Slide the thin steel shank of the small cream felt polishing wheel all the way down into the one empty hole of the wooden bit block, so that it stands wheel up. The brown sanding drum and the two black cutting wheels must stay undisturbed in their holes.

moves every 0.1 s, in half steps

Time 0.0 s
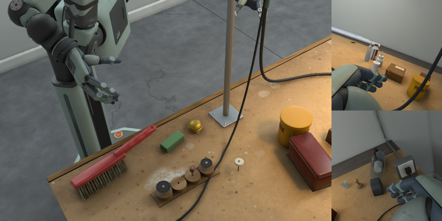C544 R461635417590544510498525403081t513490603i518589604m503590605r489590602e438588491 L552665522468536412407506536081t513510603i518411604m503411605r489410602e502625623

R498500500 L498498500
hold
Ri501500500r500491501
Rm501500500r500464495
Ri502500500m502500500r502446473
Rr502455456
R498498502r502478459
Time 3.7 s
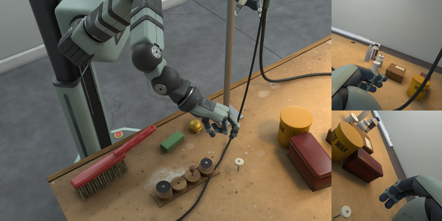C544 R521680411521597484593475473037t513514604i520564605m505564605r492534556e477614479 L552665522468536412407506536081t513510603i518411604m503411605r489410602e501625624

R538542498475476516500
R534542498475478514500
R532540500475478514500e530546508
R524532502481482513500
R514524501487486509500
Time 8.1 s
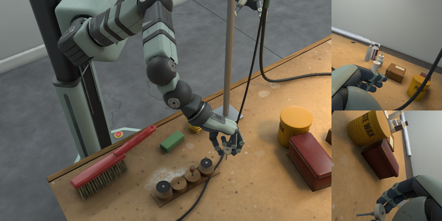C544 R522688404511595470599487496020t513522604i520555605m505554605r492535551e481622474 L552665523468536412407506536081t513510603i518411604m503411605r489410602e501625624

R408474462530520496500t500504499i500497499
R406490462532520496500e443464426
R410502464532520496500e431464423
R418510469528518496500e432474429
R431516475524514496500e448490442
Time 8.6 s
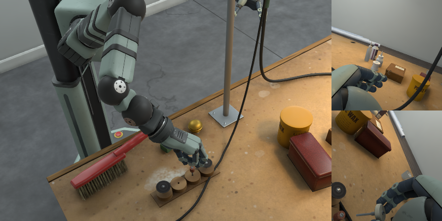C544 R499688395512599495596487475019t512523604i520554605m505554605r492535551e465612456 L552665522468536412407506536081t513510603i518411604m503411605r489410602e501625624

R455516485516510497500
R473512490510508499500
R476514492
R472520492502502500500e483504477
R474522492e481502479
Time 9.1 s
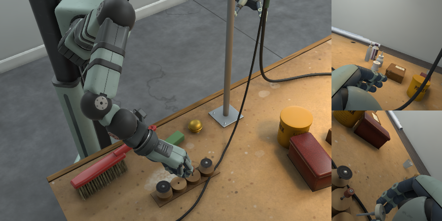C544 R491693392513599501595488470018t512523604i520554605m505554605r492535551e459613448 L552665522468536412407506536081t513510603i518411604m503411605r489410602e502625624

R480520495e483502483
R490514499
R496508502
hold
R498500502
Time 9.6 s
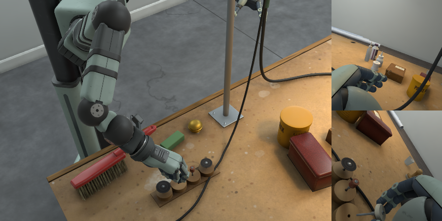C544 R490696391513599501595488470018t512523604i520554605m505554605r492535551e457614446 L552665522468536412407506536081t513510603i518411604m503411605r489410602e501625624

hold
hold
hold
hold
R500498504
hold
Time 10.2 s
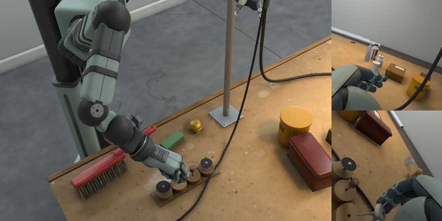C544 R490696391513599501595488470018t512523604i520554605m505554605r492535551e457614446 L552665522468536412407506536081t513510603i518411604m503411605r489410602e501625624

Rt502504500i500498500m500498500
hold
hold
hold
R499506508
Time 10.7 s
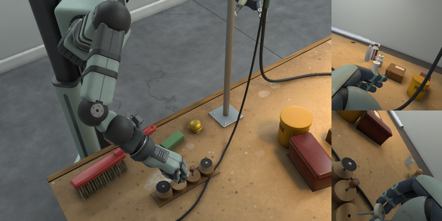C544 R490696391513599501595488470018t514524605i520555606m505553606r492535551e457614446 L552665522468536412407506536081t513510603i518411604m503411605r489410602e501625624

R499516512
R501518510
R502514504t499504499i499497499m500498499
R502510500
R500506498
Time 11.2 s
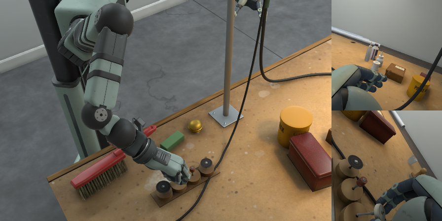C544 R491700393513599502595488470017t513524605i520554605m505553605r492535551e458615445 L552665522468536412407506536081t513510603i518411604m503411605r489410602e501625624

R500504498
R500504500
R502502500
R500502500
hold
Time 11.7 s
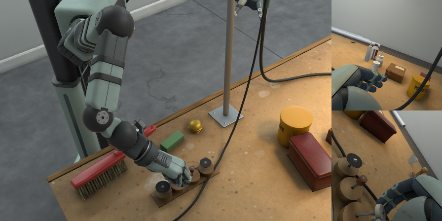C544 R491701392513599502595488470017t512524604i520554605m505553605r492535551e458616444 L552665522468536412407506536081t513510603i518411604m503411605r489410602e501625624

R498500502
hold
hold
hold
R499496508486500503500
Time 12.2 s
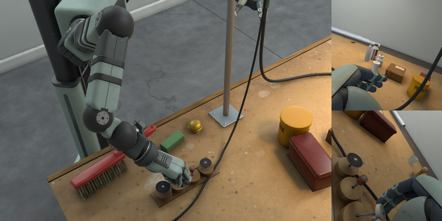C544 R491701392513599501595488470017t512524604i520554605m505553605r492535551e458616444 L552665522468536412407506536081t513510603i518411604m503411605r489410602e501625624

R499496514472500504500
R501496520466500506500
R501498520465500508500
R503500518465500508500
R501502514468500506500
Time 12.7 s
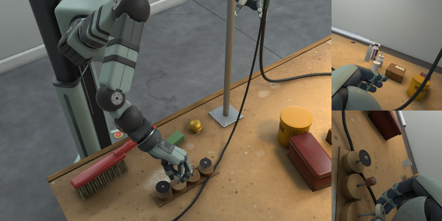C544 R492701395507595471595485474017t512524604i520554605m505553605r492535551e468614457 L552665522468536412407506536081t513510603i518411604m503411605r489410602e501625624

R499502510478500505500
R498500506
R498498502498500500500
hold
hold
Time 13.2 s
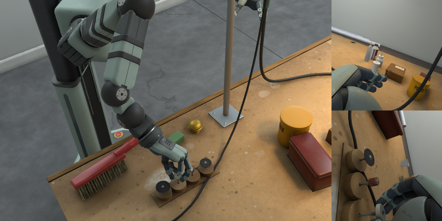C544 R491702396505593464596485475017t512524604i520554605m505553605r492535551e471614462 L552665522468536412407506536081t513510603i518411604m503411605r489410602e501625624

hold
R498502504498500496500
R496508504496500494500
R496512502
R496512500
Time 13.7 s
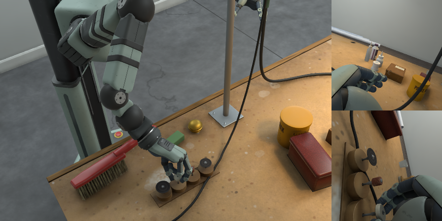C544 R491704396508592462595482476017t512524604i520554605m505553605r492535551e470615460 L552665522468536412407506536081t513510603i518411604m503411605r489410602e501625624

R498508502
hold
R498500502
hold
hold
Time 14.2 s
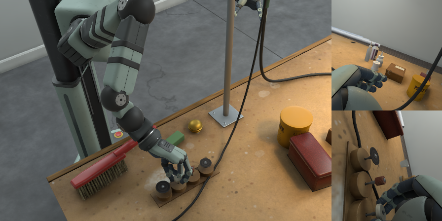C544 R491705396508592462595482476017t512524604i520554605m505553605r492535551e471616459 L552665522468536412407506536081t513510603i518411604m503411605r489410602e501625624

hold
hold
R496500500
hold
hold
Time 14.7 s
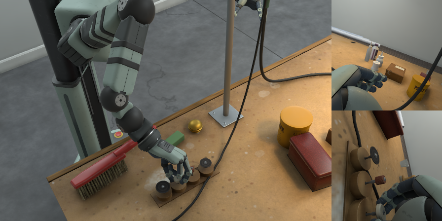C544 R491705396508592462595482476017t512524604i520554605m505553605r492535551e471616459 L552665522468536412407506536081t513510603i518411604m503411605r489410602e501625624

hold
Rt500502500i500499500m500499500
Rt500499500i500500501m500499500
Ri500501500m500501500
Rt500499500
Rt500499500i500501499m500502500
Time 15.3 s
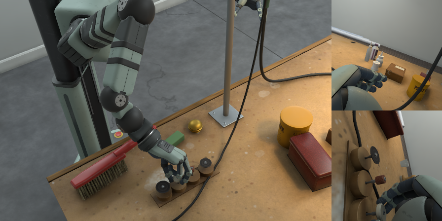C544 R491705396508592463595482475019t512523604i520555605m505554605r492535551e471616459 L552665522468536412407506536081t513510603i518411604m503411605r489410602e501625624

Rt500499500i500502500m500502500
Rt500495500i500505500m500506500
Ri500505500m500506500r500499502
Rm500505500r500499503
Ri500502500r500499504
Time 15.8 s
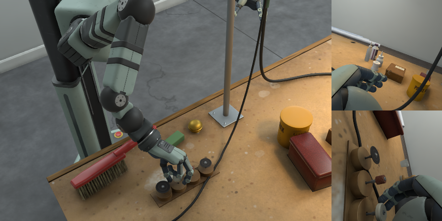C544 R491705396508592463595482475029t512518605i520560605m505560605r492534553e471616459 L552665522468536412407506536081t513510603i518411604m503411605r489410602e501625624

hold
hold
R498488502
R498474502
R495452508t500497500i500503500m500503500
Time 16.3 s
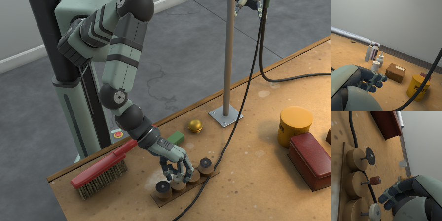C544 R491701396508592462595482476030t512518604i520561605m505561605r492534555e470615460 L552665522468536412407506536081t513510603i518411604m503411605r489410602e501625624

R491430513t500495500i500505500m500505500
R480416525t500497500i500503500m500503500e481456551
R469408540t501495500i500505500m500505500e476452563
R465420546t501498500i500502500m500502500
R465442544t500495500i500505500m500505500
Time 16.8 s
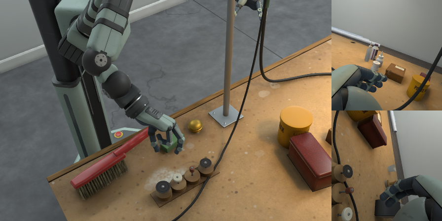C544 R485681404508592462595482476042t513512605i520566605m505567605r492534555e464603474 L552665522468536412407506536081t513510603i518411604m503411605r489410602e501625624

R474470530t500493500i500507500m500507500
R487488513t500490500i500510500m500510500
Rt500490500i500509500m500509500
R500500500
hold
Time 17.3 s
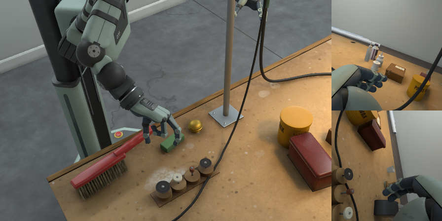C544 R483679407508592462595482476064t512501605i520578605m505578605r492534555e461600478 L552665522468536412407506536081t513510603i518411604m503411605r489410602e502625623

Rt500499500
hold
R498498500500500498500
hold
hold
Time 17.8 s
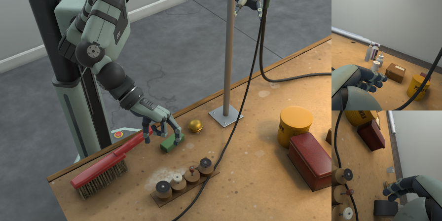C544 R483678407508592462595482476065t512500605i520578605m505578605r492534555e461600478 L552665522468536412407506536081t513510603i518411604m503411605r489410602e502625624

hold
hold
hold
hold
hold
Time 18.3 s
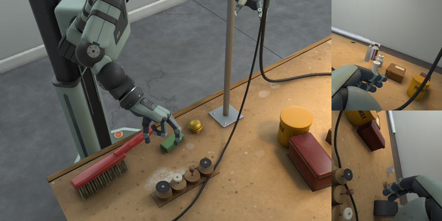C544 R483678407508592462595481476065t512500605i520578605m505578605r492534555e461600478 L552665522468536412407506536081t513510603i518411604m503411605r489410602e502625624

hold
hold
hold
hold
hold
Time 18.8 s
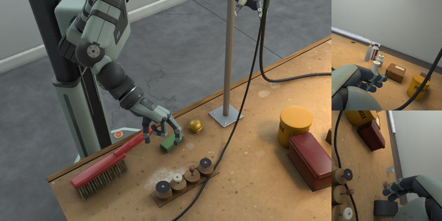C544 R483678407508592462595481476065t512500605i520578605m505578605r492534555e461600478 L552665522468536412407506536081t513510603i518411604m503411605r489410602e502625624

done
